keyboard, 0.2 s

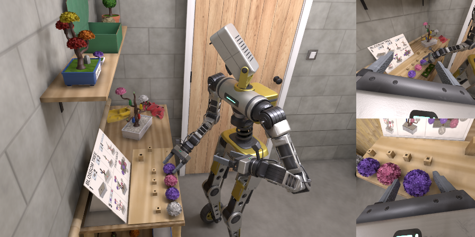R -18 982 1096, -66 58 -48, -59 0 81, 86. L 210 650 797, -71 19 67, 70 31 65, 110. Base. Camera 1034, 2 51 86, 100 -3 0

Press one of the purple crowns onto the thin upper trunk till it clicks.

R> a6 f14 s4
